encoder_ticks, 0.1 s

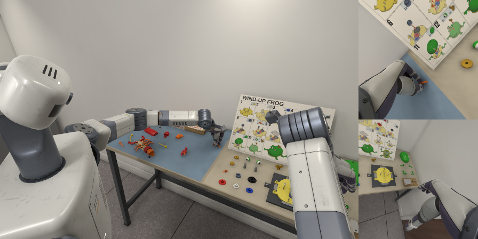R joints 94 32 -68 91 -118 93 -127, 633 -129 289, 0 0 -100, 100 0 0, 96, tips 15 -12 123, 21 106 124, 4 106 125, -13 107 122, -28 104 102. L joints 64 54 -67 72 48 -61 50, 680 458 17, 0 0 -100, -89 -46 0, 0, tips 15 -38 125, 16 -57 126, 6 -43 74, -10 -40 66, -21 -39 59. Torso joints 601. Base. Camera 228 -386 685, 24 85 -48, 96 -29 -3
3119,2408,1276,3078,711,3110,599,96,15,-12,123,21,106,124,4,106,125,-13,107,122,-28,104,102,2777,2660,1288,2863,2589,1354,2622,0,15,-38,125,16,-57,126,6,-43,74,-10,-40,66,-21,-39,59,601,0,0,2048

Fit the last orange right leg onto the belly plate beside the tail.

3119,2407,1276,3078,711,3110,599,96,15,-12,123,21,106,124,4,106,125,-13,107,122,-28,104,102,2777,2660,1288,2863,2590,1354,2621,1,16,-44,122,17,-50,123,6,-43,72,-10,-40,64,-21,-40,57,601,0,0,2048
